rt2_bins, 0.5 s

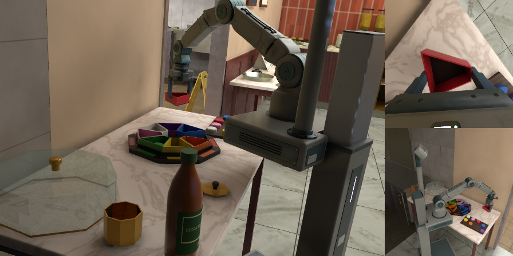R 699 -73 113, 0 0 -100, -22 -98 0, 94. Base. Camera -608 1177 541, 66 -69 -31, -70 -71 8

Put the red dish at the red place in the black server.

0 93 150 128 128 127 203 42 128 128 128
